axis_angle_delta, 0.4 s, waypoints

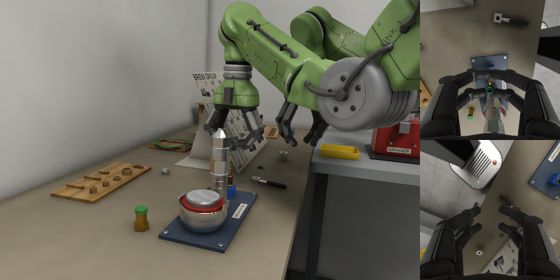R 261 -67 120, 0 0 -100, 71 71 0, 31, tips 18 -23 146, 18 24 147, -18 24 147, -18 -24 147. L 351 90 110, 0 0 -100, -99 -15 0, 0, tips 19 8 130, 18 -5 130, -18 -13 130, -18 12 130. Base. Camera -9 682 287, 57 -79 -22, -81 -59 3

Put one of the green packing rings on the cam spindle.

right position: 0.0 0.0 0.0; rotation: 0.42 0.90 0.03 0.1; gripper: 3.1; thumb: 0.0 0.0 0.0; index: 0.0 0.0 0.0; middle: 0.0 0.0 0.0; ring: 0.0 0.0 0.0
left position: -0.1 0.0 -0.6; thumb: 0.0 -0.2 0.0; index: 0.0 0.2 -0.1; middle: 0.0 0.2 -0.1; ring: 0.0 -0.2 -0.1
base: 0.0 0.0 0.0
